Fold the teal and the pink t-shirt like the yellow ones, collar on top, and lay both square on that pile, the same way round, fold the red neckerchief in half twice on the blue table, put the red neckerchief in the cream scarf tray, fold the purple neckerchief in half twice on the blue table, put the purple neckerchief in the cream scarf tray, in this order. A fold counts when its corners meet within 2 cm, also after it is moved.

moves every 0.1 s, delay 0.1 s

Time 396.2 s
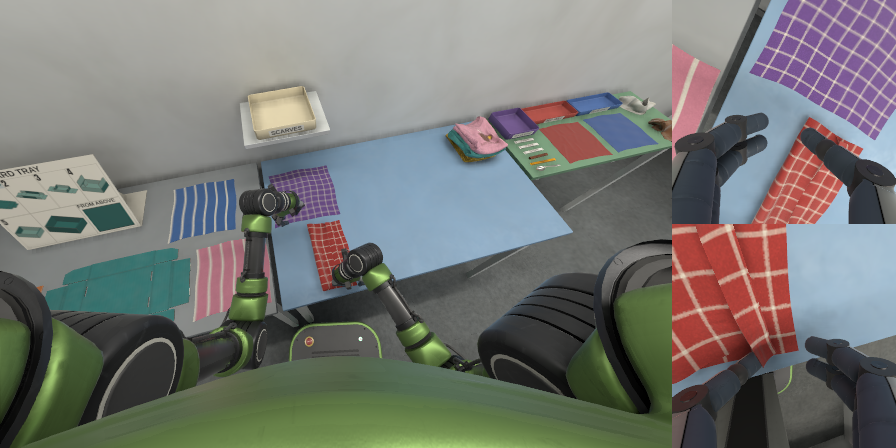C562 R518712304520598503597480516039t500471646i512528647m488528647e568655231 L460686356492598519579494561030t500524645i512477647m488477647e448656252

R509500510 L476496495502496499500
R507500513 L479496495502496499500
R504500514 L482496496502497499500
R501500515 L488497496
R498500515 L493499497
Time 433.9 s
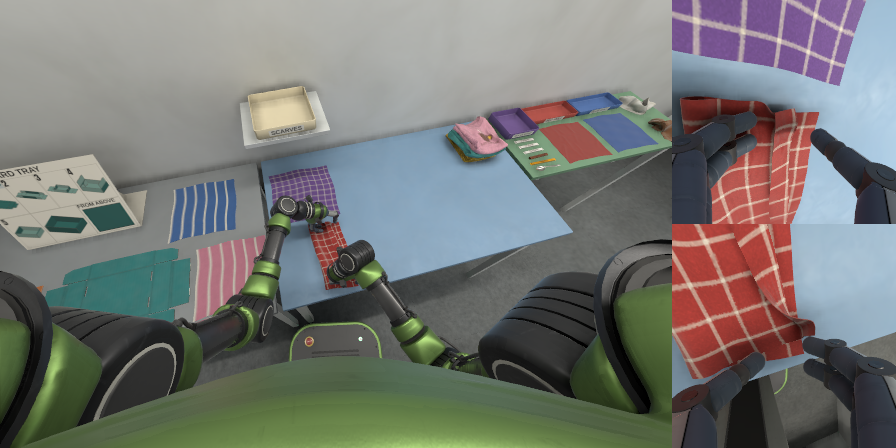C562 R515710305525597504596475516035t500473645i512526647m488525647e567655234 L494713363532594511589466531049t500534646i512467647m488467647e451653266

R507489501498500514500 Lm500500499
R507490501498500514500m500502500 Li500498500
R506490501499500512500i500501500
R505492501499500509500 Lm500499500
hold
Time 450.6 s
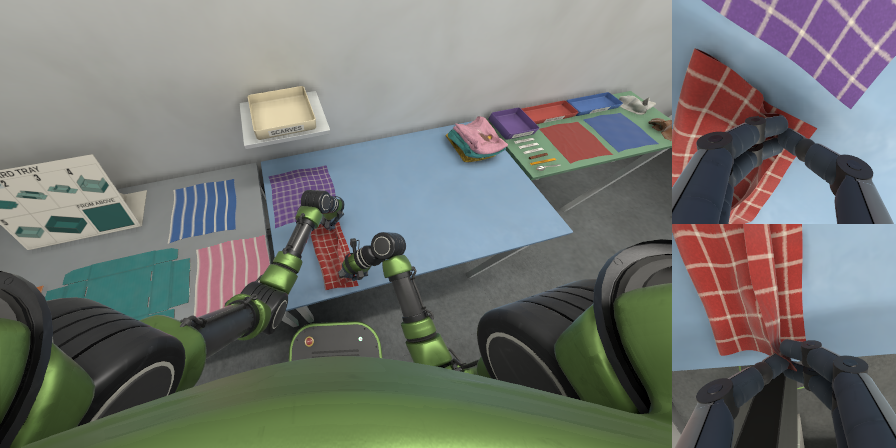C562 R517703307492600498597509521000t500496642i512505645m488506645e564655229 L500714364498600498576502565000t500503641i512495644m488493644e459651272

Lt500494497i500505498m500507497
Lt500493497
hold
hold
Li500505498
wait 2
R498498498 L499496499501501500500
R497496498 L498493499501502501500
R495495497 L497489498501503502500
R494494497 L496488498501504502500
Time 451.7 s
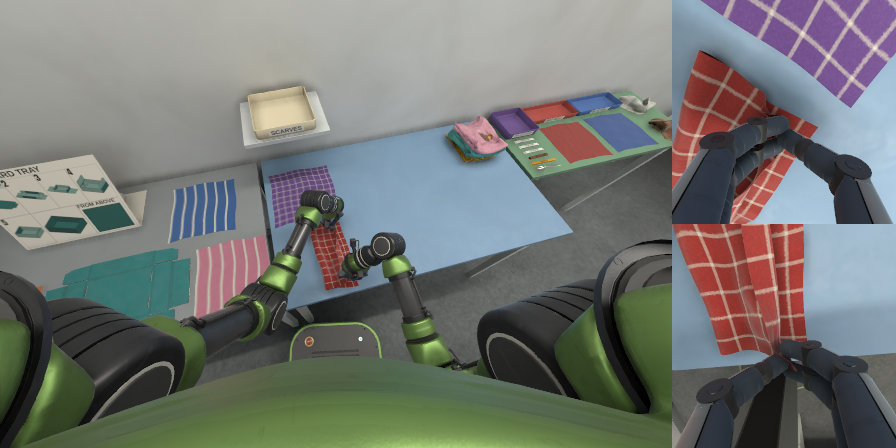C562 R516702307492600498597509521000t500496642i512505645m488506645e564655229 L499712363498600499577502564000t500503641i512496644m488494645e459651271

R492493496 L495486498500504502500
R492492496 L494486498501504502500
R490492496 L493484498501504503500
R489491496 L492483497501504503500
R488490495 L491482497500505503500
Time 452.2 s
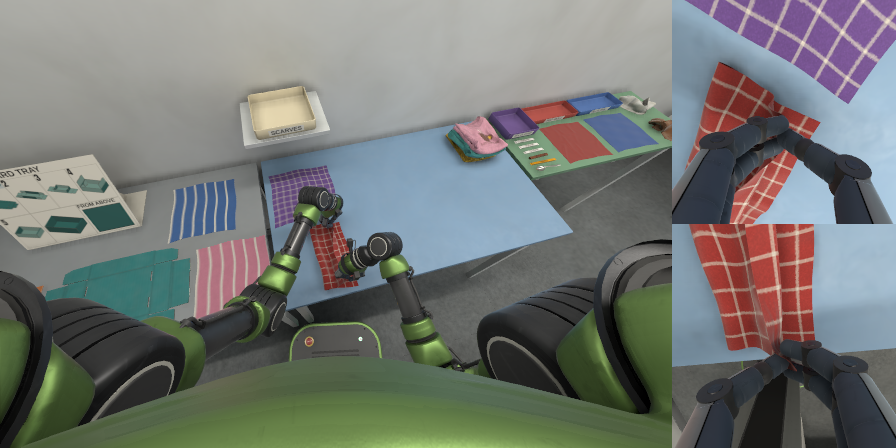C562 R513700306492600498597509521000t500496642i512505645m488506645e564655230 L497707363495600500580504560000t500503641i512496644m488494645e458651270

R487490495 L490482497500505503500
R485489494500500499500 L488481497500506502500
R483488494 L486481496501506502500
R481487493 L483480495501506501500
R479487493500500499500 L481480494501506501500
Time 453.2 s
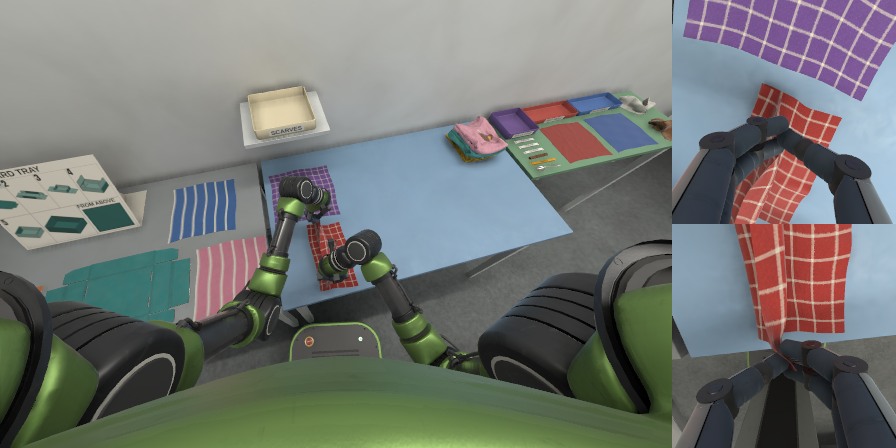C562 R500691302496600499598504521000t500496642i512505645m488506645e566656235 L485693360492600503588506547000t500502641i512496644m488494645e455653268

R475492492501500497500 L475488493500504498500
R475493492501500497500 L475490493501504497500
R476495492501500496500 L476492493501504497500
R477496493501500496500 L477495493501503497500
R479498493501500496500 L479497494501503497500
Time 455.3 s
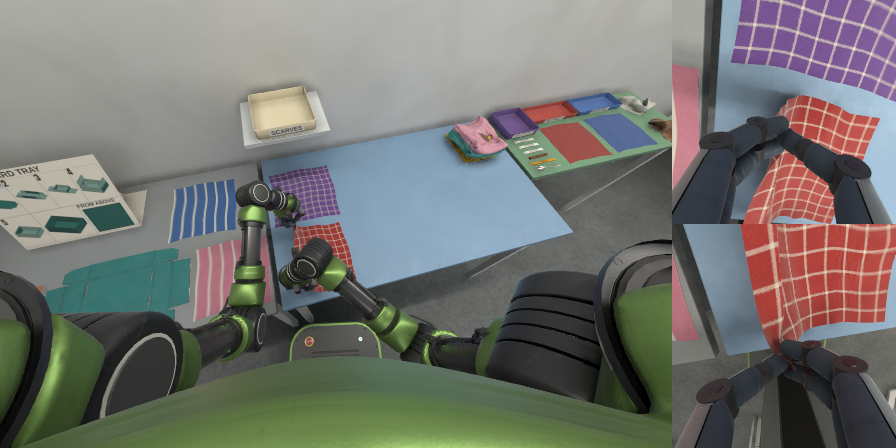C562 R478691295508600502597492521000t500496642i512505645m488506645e557657248 L464692355503600506592495538000t500502641i512496644m488494644e448655260

R508504500499500505500 L507503501499501506500
R510505500499500506500 L508504502499501506500
R510505501499500507500 L509504502499500506500
R511505501498500507500 L510504502499500507500
R512506501498500508500 L511505502499500508500
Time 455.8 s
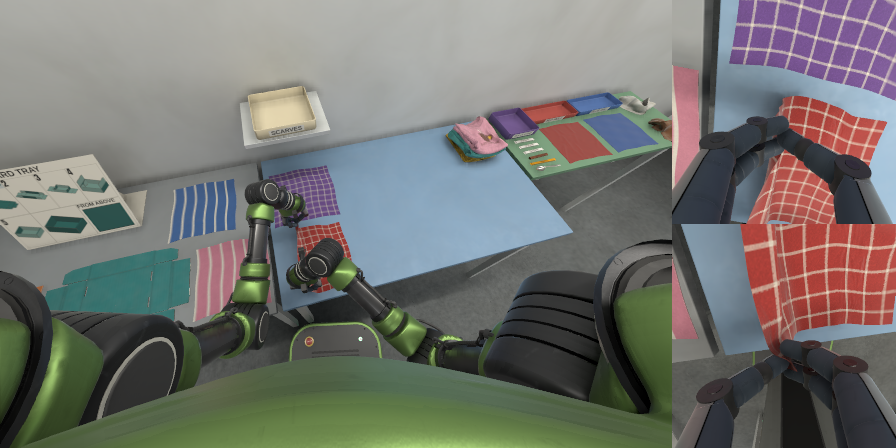C562 R481693296501600500598499521000t500496642i512505645m488506645e561657245 L466694356495600504593503537000t500502641i512496644m488494644e449654262

R514507501498500508500 L513505502499501508500
R515507501498500509500 L514506503499501509500
R516507502498500509500 L515506503499501509500
R517507502498500510500t500512494 L516506504499501510500
R518507503498500511500 L517506504498501511500
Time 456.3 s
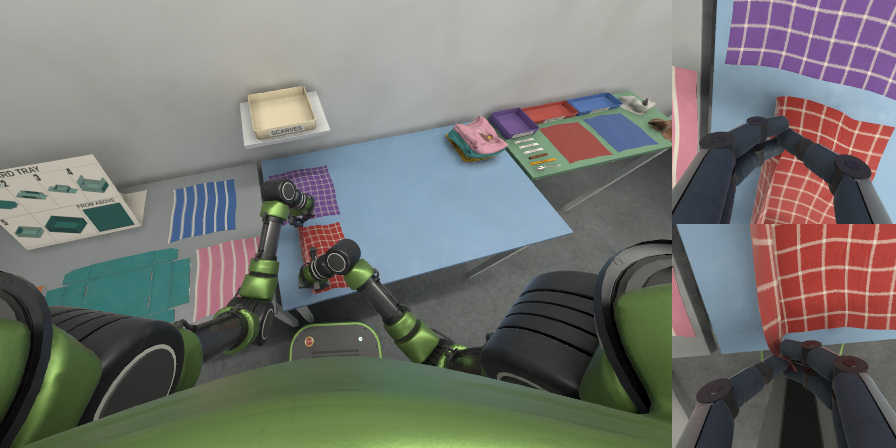C562 R486696297489599497597511521000t500496642i512505645m488506645e566656239 L471696357484599503592514536000t500502641i512496644m488494644e451654264

R519507503498500511500 L519506504498501512500
R521507503497500512500 L521506504498501512500
R522506503497500512500 L522506504498501512500
R523506504497500512500 L523506504498501512500
R523506504497500512500 L523506505498501512500
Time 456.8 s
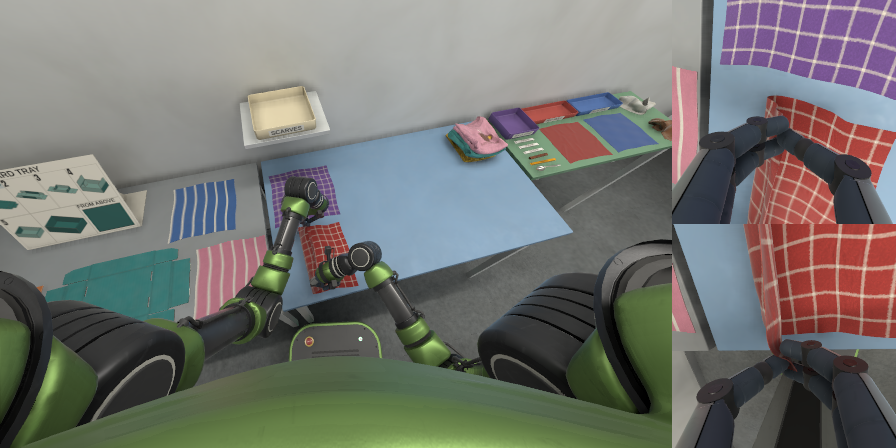C562 R493699298474596493594527520000t500496642i512505645m488506645e568655232 L478699359469595500589529534000t500502641i512496644m488495644e456652270

R523507504497500512500 L524506505498501512500
R523509504497500511500i500489495 L523507505498501512500
R523509504498501510500 L523508504498501511500
R522510504498501510500 L521509504498501510500
R521510503498501509500 L521510504498501509500
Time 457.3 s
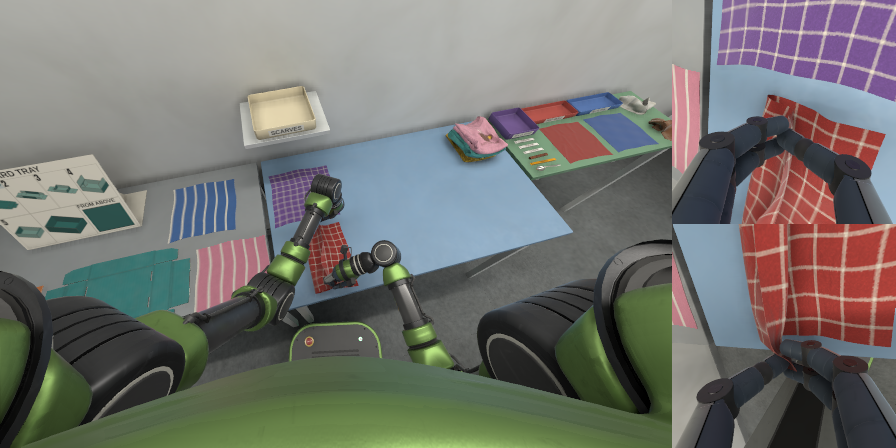C562 R502702300459591490589542519000t500496642i512505645m488506645e565654226 L486702361454589497584545532000t500502641i512496644m488495644e463649277

R519512503498500508500 L520510504498501508500
R518512503498500507500 L519511503498501508500
R518512503498500507500 L518511503499501507500
R517512503498501506500 L517512503499501506500
R516512502498501506500 L516512502499501506500
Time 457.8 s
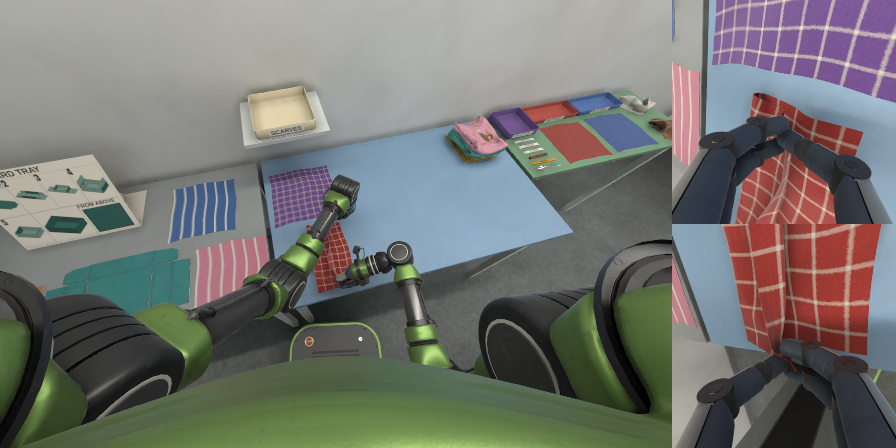C562 R509706301449585487584552517000t500496642i512505645m488506645e561654226 L494706363444583495578555530000t500502641i512496644m488495644e470644283

R515512502498500505500 L515511502499501505500
R513511502498500505500 L514510501499501505500
R512510502499500504500 L512510501499501505500
R510509501499500504500 L510509501
R507506501 L507506501500500503500
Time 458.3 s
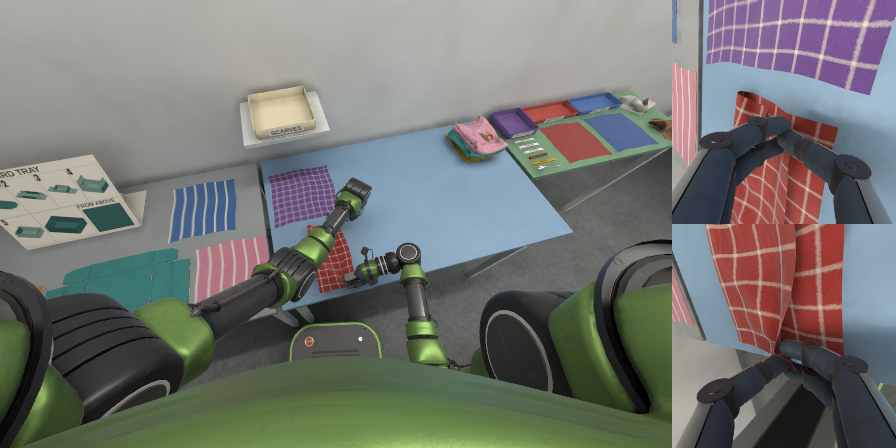C562 R515711303443581486580558515000t500497642i512505645m488506645e558655229 L499711364438578495574561528000t500502641i512496644m488495644e476639289

hold
R501501499
R500500499
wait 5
L499499498
R498499499
hold
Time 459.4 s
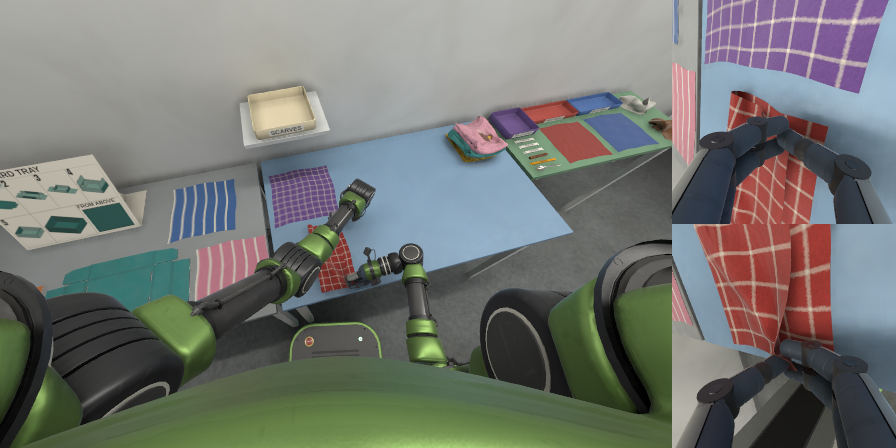C562 R516712303442580485579560515000t500497642i512505645m488506645e557655230 L501712364436577495573562528000t500502641i512496644m488495644e479636291

L499499499
hold
R500500500
hold
R500500500500501500500 L500500499
R501500500 L501500499
R503501500499501499500 L503501500
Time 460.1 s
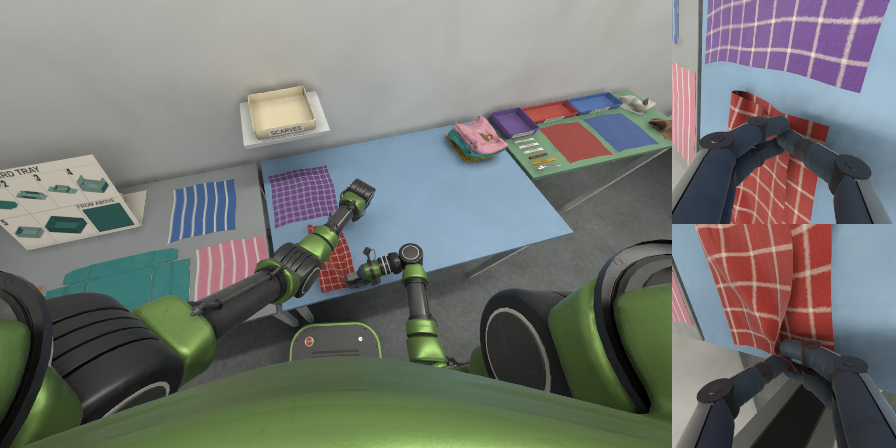C562 R516712303442580485579560515000t500497642i512505645m488506645e557655230 L501712364436577495573562528000t500502641i512496644m488495644e479636291

R504501500 L504501500
R505502501499501498500 L505501501
R505502501 L505502501
R506502501500502498500 L506502501
R506502501 L506502500
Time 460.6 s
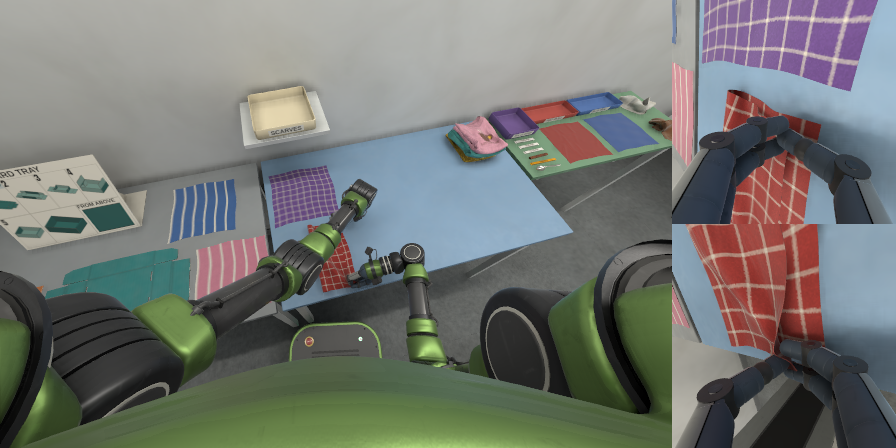C562 R518713303443581485580559513000t500497642i512505645m488506645e557655231 L502713364436577495573562528000t500502641i512496644m488495644e480635292

R506502501499502498500 L506502500
R506503501 L506502500
R505502501 L505501501
R505502501499501499500 L504501501
R503501500500501499500 L503501500
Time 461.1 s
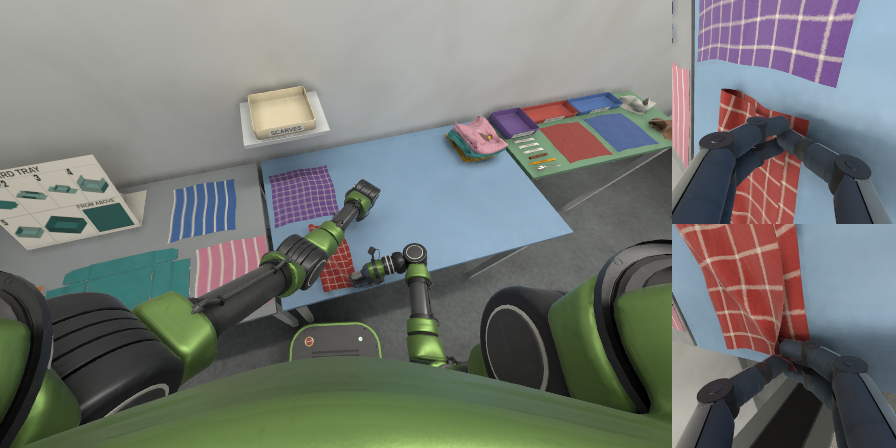C562 R520714304444582485581558511000t500497642i512505645m488506645e556655231 L505714365436577495573563528000t500502641i512496644m488495644e482632294

hold
hold
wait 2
R500499499t500510495i500491496m500490496 L499498499t500495498m500505498
R500498500t500502499i500498499m500497499 Lt500502501i500499500m500499500
R500497499t500493502i500505501m500505501 L499497499t500509503i500493502m500494502
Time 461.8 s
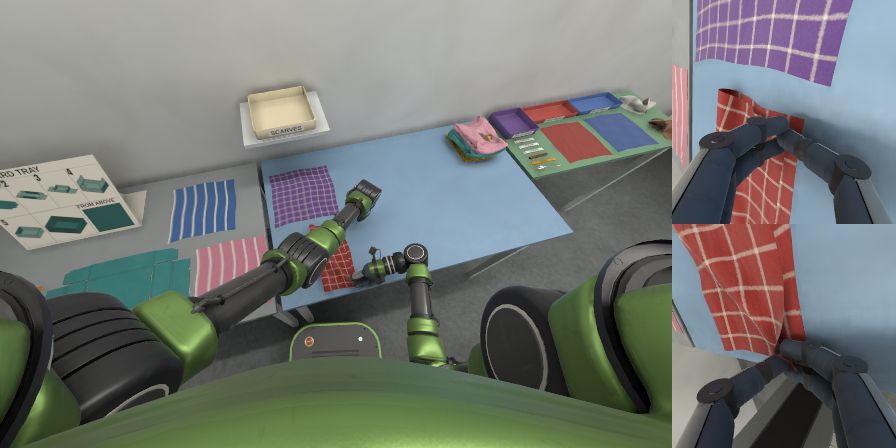C562 R521714304445582486582557510000t500496642i512505645m488506645e556655231 L506714365436577495573562528000t500502641i512496644m488495644e483631295

R500497499t500490503i500508502m500507501 L500496499t500512504i500491503m500491502
R500496499t500487503i500510501m500510501 L500496500t500511503i500491502
Rt500492502i500507501m500507501 L500496499t500507502m500494501
R499496500t500495501i500505501 L500496499t500504500i500496500m500496500
R500497500t500498500i500502500
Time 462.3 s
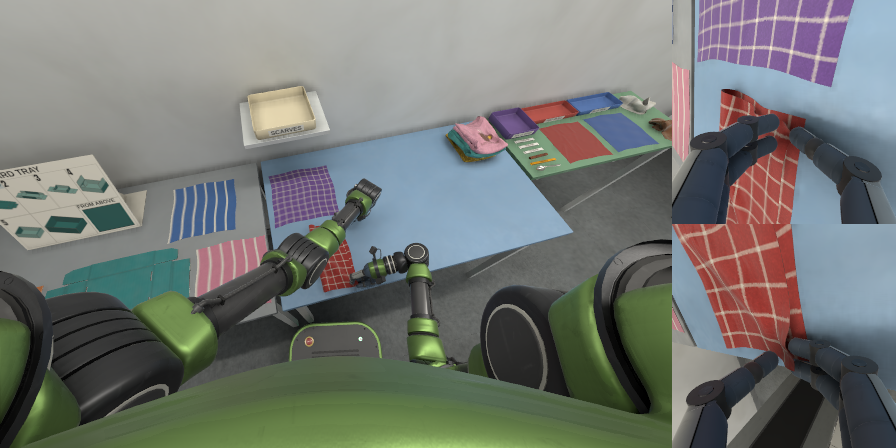C562 R521713304445582486582557510012t500485645i512514646m488514646e556655231 L506713365436577495573562528011t500515645i512486646m488486646e483632295

R501497500500500497500 L501497500500500498500
R503498500501501495500t500499500i500501500m500501500 L503498500501500496500t500501500i500499500
R505498500502501492500 L505498501501500494500
R506499500502501490500 L506498500502500493500
R506498500502501489500 L506498501502500493500
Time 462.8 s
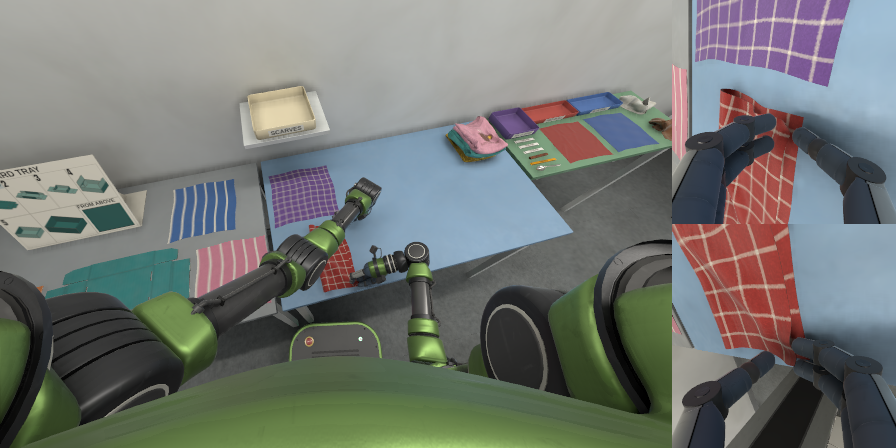C562 R522712305448584487584553510016t500483646i512516647m488516647e556655230 L507712365439579495575560528016t500517645i512484646m488484646e482633294

R506498501502501489500t500499500i500501500m500501500 L507498501502500493500t500501500i500499500m500499500
R507498501502501490500 L507498502502500494500
R507497502502500492500 L507498501501500495500
R508496501501500494500 L508496501
R508495502t500499500i500501500m500501500 L508494501t500501500i500499500m500499500
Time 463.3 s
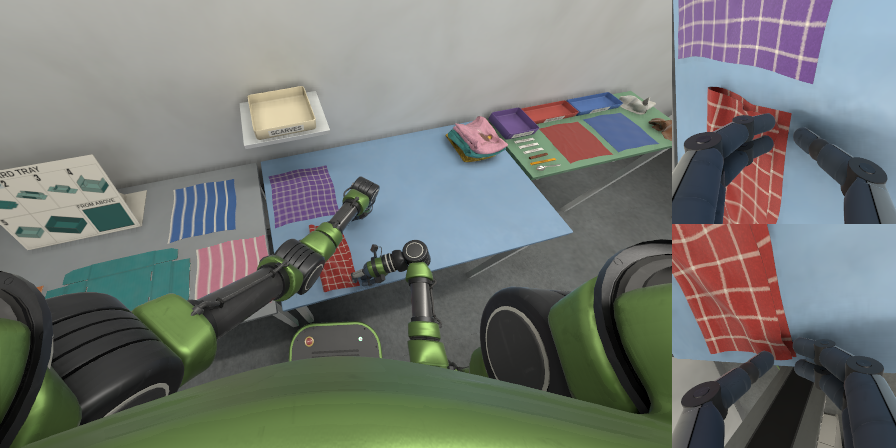C562 R525712305460591490590541510018t500482646i512517647m488517647e556655228 L510712366446584497580553529017t500518645i512483646m488483646e481635292

R509492501 L509491501500501500500
R509489501500499500500 L509489501
R507486501 L507486501500500500500
R505485501501500499500 L505485500501499498500
R502485500501502495500 L502484500502498495500
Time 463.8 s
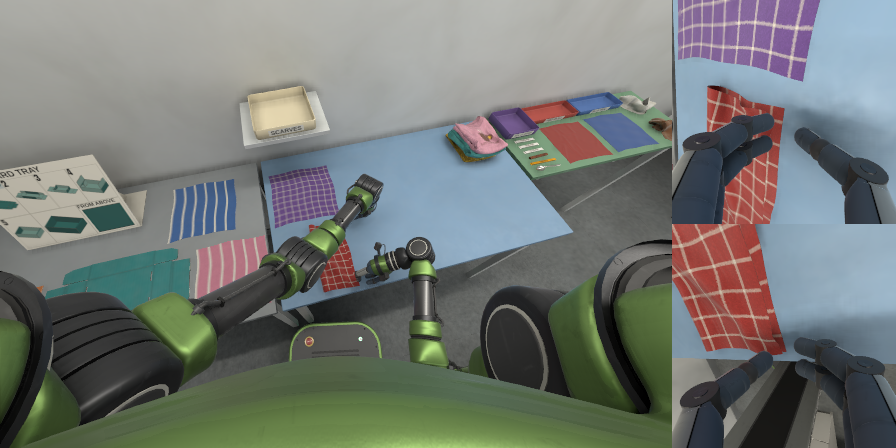C562 R529709306462592490591539511020t500481646i512518647m488518647e556655228 L513709367446584497580552529019t500519645i512482647m488482646e482633293

R500484499501503492500t500499500i500501500m500501500 L500484499503498491500t500501500i500499500m500499500
R498483499502504488500 L498483499504497488500
R497482499503504486500 L497483499505496486500
R497482499503504485500 L497482498505496485500
R497482499503504485500 L497482498505496484500t500501500
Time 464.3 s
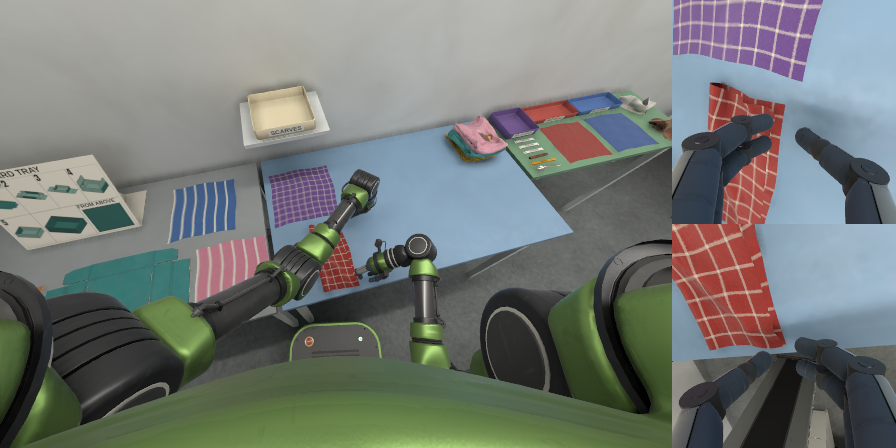C562 R530703306472596493595529508021t500480646i512519647m488518647e557654226 L514703367456590499585541533021t500519645i512482647m488482646e478638289

R498483499503504485500 L497482498505496485500
R498485498502504487500 L497484499505497487500
R498489498502503491500 L498488499504497491500
hold
R499497499
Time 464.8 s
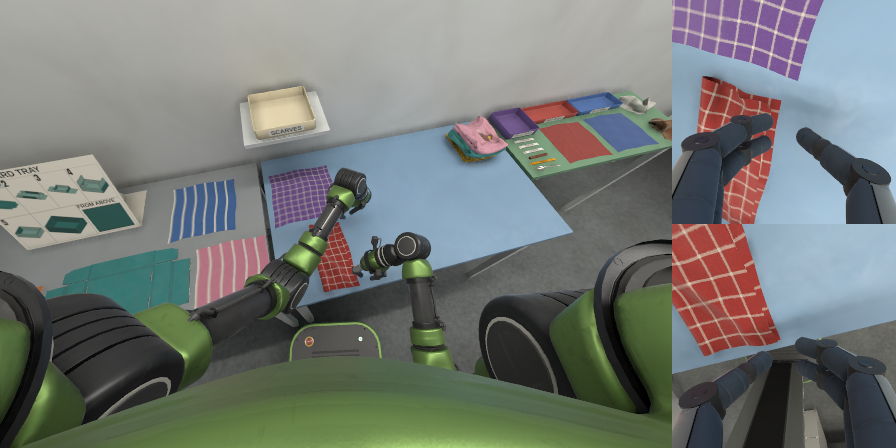C562 R530697307490599497599510504022t500480646i512519647m488519647e560654223 L514697367474596504589523540022t500520645i512481647m488481646e471644282

R500499500500500499500
hold
hold
R499499499
B494497503
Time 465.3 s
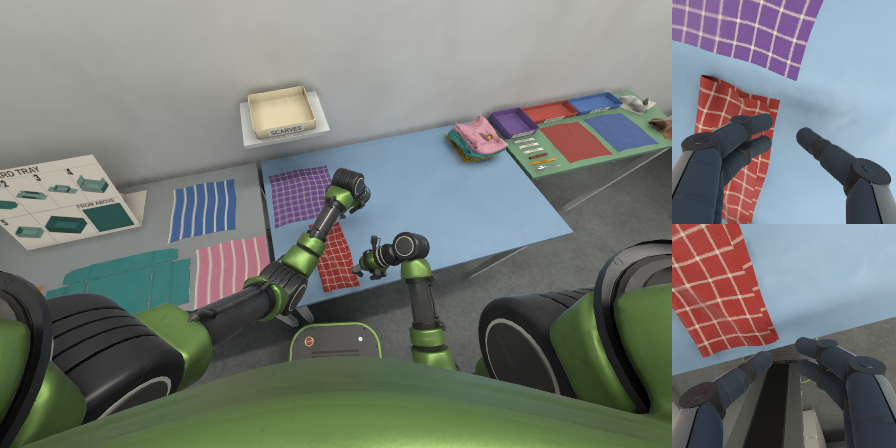C562 R529697307492600497600508503022t500480646i512519647m488519647e561654223 L514696367475597504589521541022t500520645i512481647m488481646e470644282

B485493507
B473487512
B462481517
B453476521
B446473525
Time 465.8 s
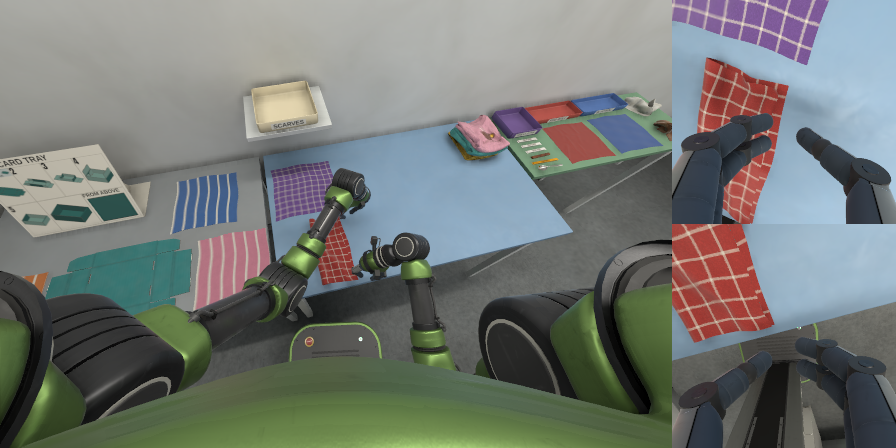C562 R529697303492600497600508504022t500480646i512519647m488519647e561654218 L513697363476597504589521541022t500520645i512481647m488481646e470645277

B441471527
B439469528
B439469528
B441470527
B445473525
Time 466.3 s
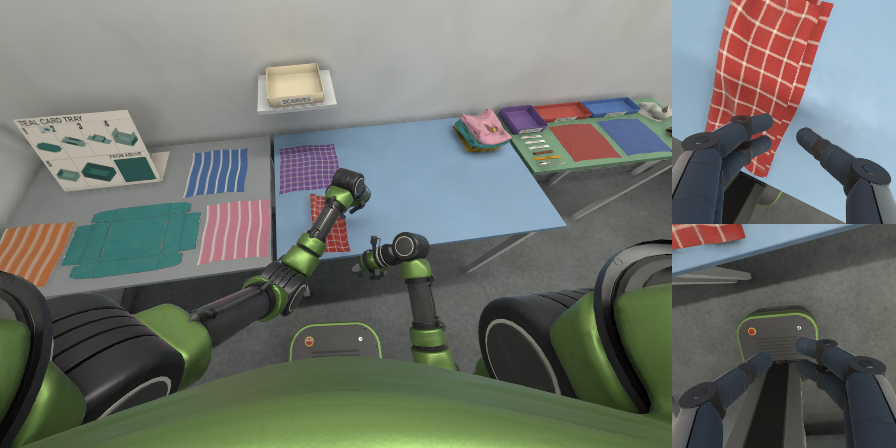C562 R524695305492600497600508504022t500480646i512519647m488519647e556652223 L509695366475597504589521541022t500520645i512481647m488481646e466643281

B452476522
B460480519
B469484514
B480490509
hold
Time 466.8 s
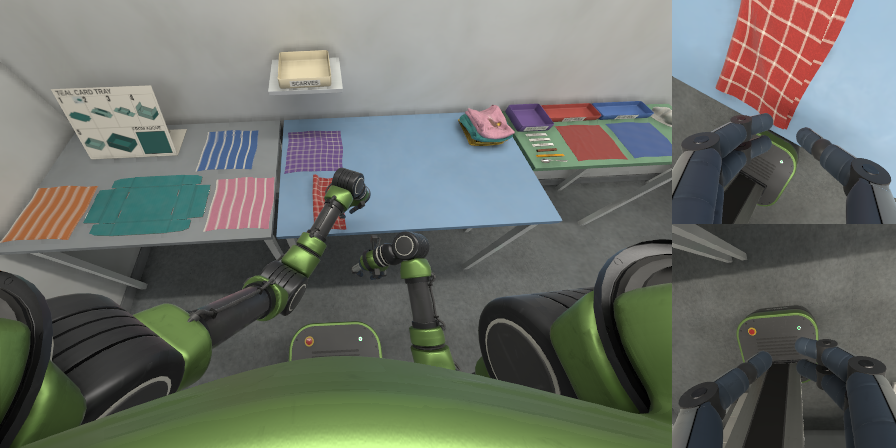C562 R527696307492600498600509503022t500480646i512519647m488519647e558654225 L512696368475597505589521540022t500520645i512481647m488481646e468644283

hold
hold
hold
hold
hold
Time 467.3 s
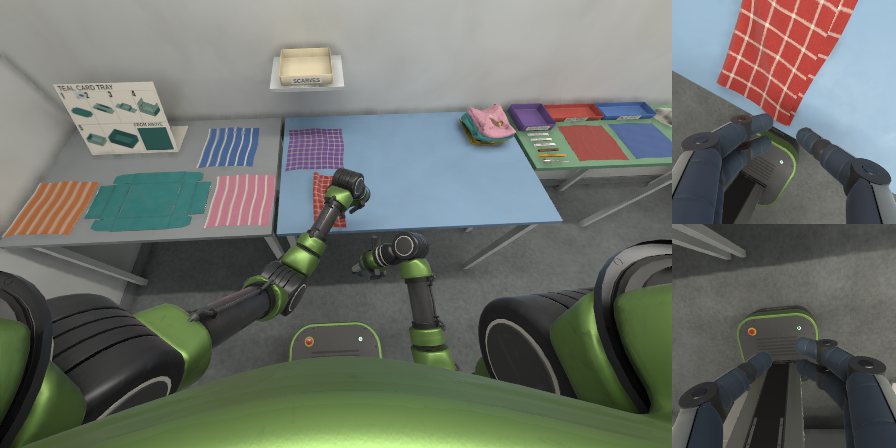C562 R527696307492600497600508503022t500480646i512519647m488519647e558654224 L512697368476597504589521540022t500520645i512481647m488481646e468644283

hold
hold
hold
hold
hold
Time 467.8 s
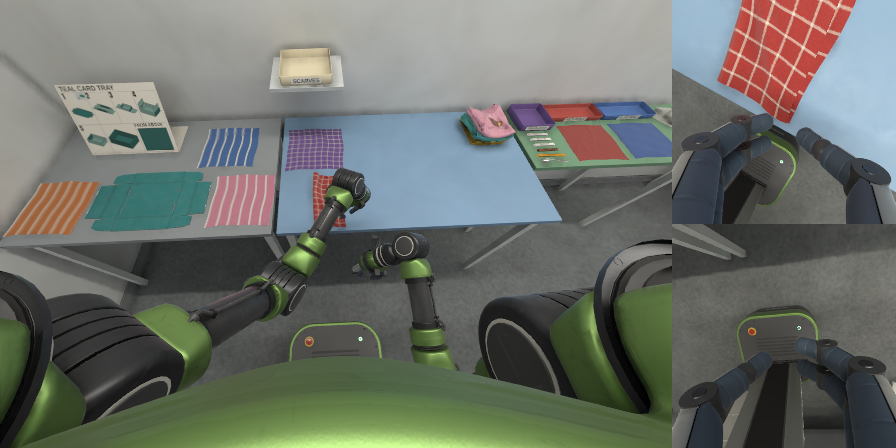C562 R526697305492600498600508502022t500480646i512519647m488519647e556654222 L511697366475597505589521540022t500520645i512481647m488481646e467645281

hold
hold
hold
R499500502502498500500t500499500i500501500m500501500 L497499498501503500500i500499500m500499500
R499500505503495499500m500502500 L494499497502506501500t500501500i500498500m500498500
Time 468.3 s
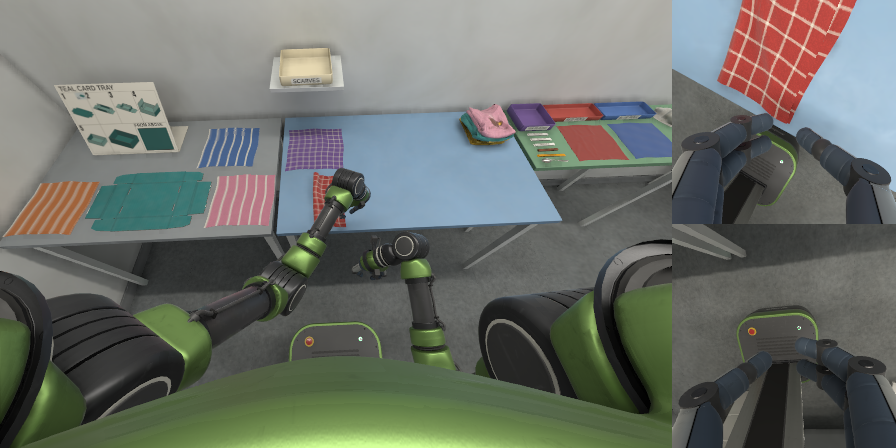C562 R527696307492600497600508503022t500480646i512519647m488519647e557654224 L512696368475597505589521540022t500520645i512481647m488481646e467644283

R499499507505493499500 L491499495503508501500
R499499509505492499500t500499500i500502500 L490499494504510502500
R499500509506492499500t500499500 L490499493504511502500t500501500
R499500510506491499500t500498500m500501500 L489500493504512502500t500502500i500499500m500499500
R499500511507490499500 L488500493504512502500
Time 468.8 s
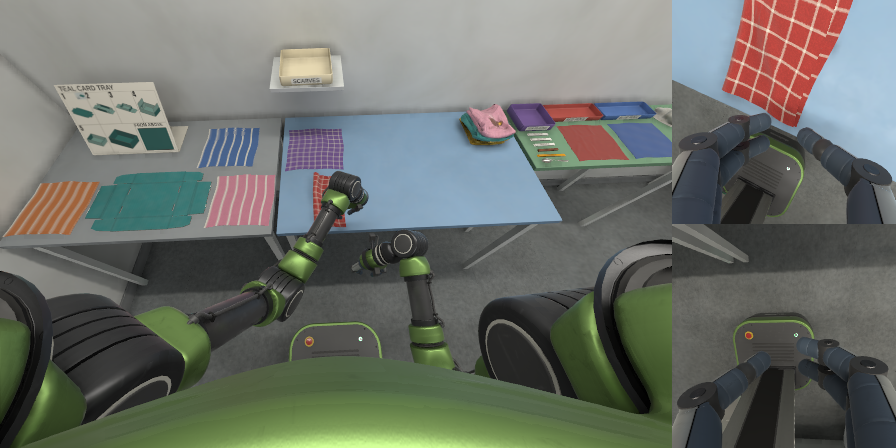C562 R527696310493600502599507511025t500479646i512520647m488520647e557654226 L509696367475596511593521531024t500521645i512480647m488480646e465647280

R499500512507490499500t500498500i500502500m500502500 L488500493505513502500i500498500m500498500
R498500512508489498500 L487501493505513503500t500501500
R498501512508489498500t500498500m500502500 L487500493505514503500t500501500i500498500m500498500
R498501512508488498500 L487500493505515503500t500501500
R498501513509488499500t500498500i500502500m500502500 L487500492505516503500t500502500i500498500m500498500
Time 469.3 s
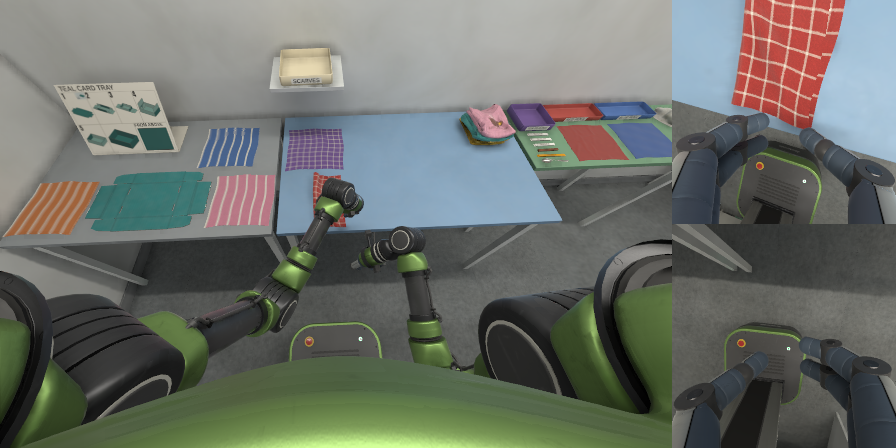C562 R526697315494599511597503525029t500476646i512522647m488522647e557655229 L505696365474594521596522516028t500523645i512478647m488478646e462650274

R498501514509488499500 L487501492506516503500
R498501514509487498500t500498500i500502500m500502500 L486501492506516503500t500502500i500498500m500498500
R498501515509487498500 L486501492506517503500
R498502515510486498500t500498500i500502500m500502500 L486501493506518503500t500502500i500498500m500498500
R498502515510486498500 L486501493507518503500
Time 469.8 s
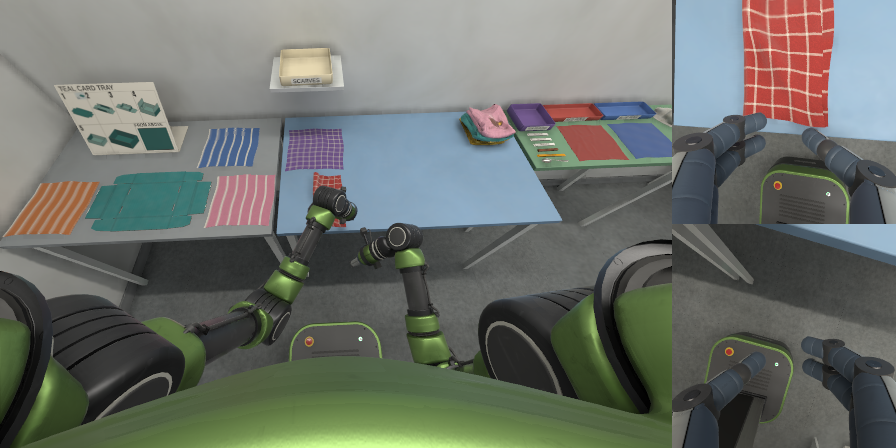C562 R526697321493597521591498541034t500474646i512525647m488525647e557655232 L500697362477591534597526497033t500526645i512475647m488475647e457652268

R498502515511485498500t500498500i500503500m500502500 L487502493507519503500t500502500i500498500m500498500
R497502516511485498500 L487502493507519503500t500502500i500498500m500498500
R497503516511484498500t500498500i500502500m500503500 L487502494507520503500t500503500i500497500m500497500
R497503517511484498500 L487502494507520504500t500502500m500498500
R497503517511483498500t500498500i500502500m500503500 L488502495507521504500t500502500i500497500m500498500
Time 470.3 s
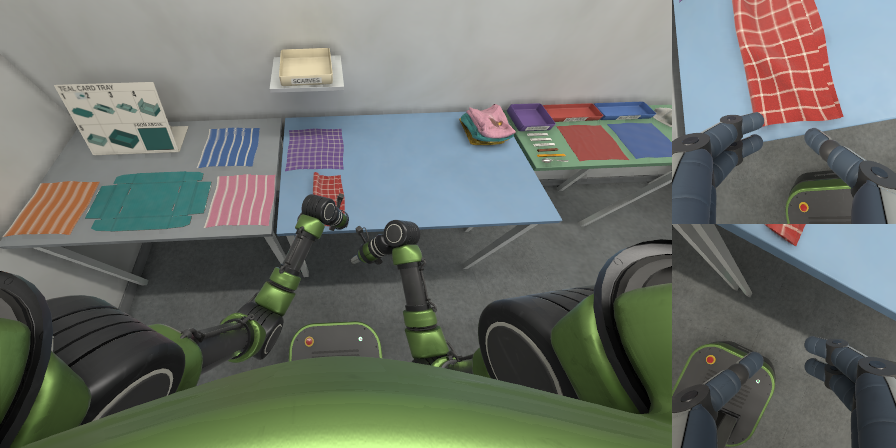C562 R525698328490594533581489557039t500471646i512528647m488527647e557656235 L495698361483587547592531476039t500528645i512473647m488473647e453655261

R497503517512483498500 L488502495508521504500
R497503516512483498500t500497500i500503500m500502500 L489502496508522504500t500502500i500498500m500497500
R498504516513483497500 L490503496508523504500t500502500m500498500
R497503517513482497500t500497500i500503500m500503500 L491503497508523504500t500503500i500498500m500497500
R496504518513482497500 L491504498508523504500
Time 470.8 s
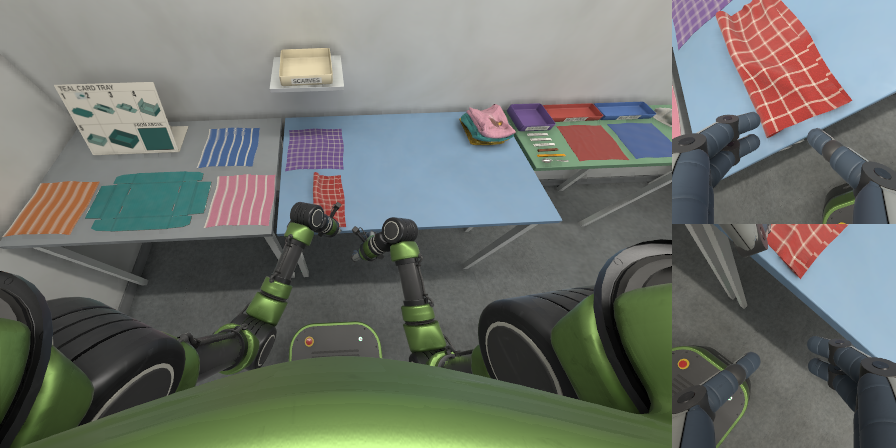C562 R524700335484588544566476571045t500468646i512530647m488530647e557656238 L491698359495581559580539454044t500531645i512470647m488470647e449656254

R495504518513481498500t500498500i500503500m500503500 L491504499508524504500t500503500i500497500m500497500
R494505518513481498500 L491505499509524504500
R493506518513481498500t500497500i500503500m500503500 L491505499509524504500t500503500i500497500m500497500
R492506519513482497500 L492506499509524504500t500502500
R490506519513482497500t500497500i500503500m500503500 L492506500508523504500t500503500i500497500m500497500
